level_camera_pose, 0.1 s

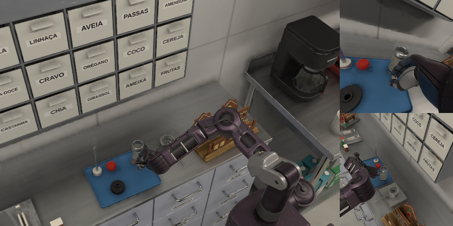R -37 1251 882, -36 93 2, 4 0 100, 12, tips 13 27 104, 20 51 105, 4 52 105, -8 34 51, -18 33 46. Base. Camera 1322, 5 73 68, 100 -6 0
R491813471464593502504500600012t500500500i500500500m500500500r500500500l500500500 B500500500

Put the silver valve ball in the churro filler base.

R492799472464593501502500600000t502515495i499494498m500493497r500500499l500500499
